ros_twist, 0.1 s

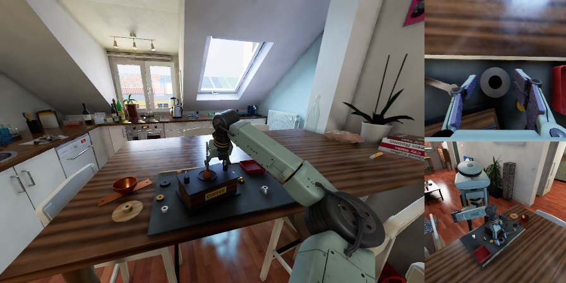R 804 130 39, 37 20 -91, 48 -88 0, 73. Base. Head 13 19. Camera 247 21 352, 92 21 -32, 22 -97 0

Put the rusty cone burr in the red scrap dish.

twist: {linear: {x: 0.000, y: 0.000, z: 0.069}, angular: {x: 0.00, y: 0.00, z: 0.00}}
gripper: {position: 0.073}
cmd_vel: {linear: {x: 0.000, y: 0.000}, angular: {z: 0.00}}
head: {pan: 0.00, tilt: 0.00}
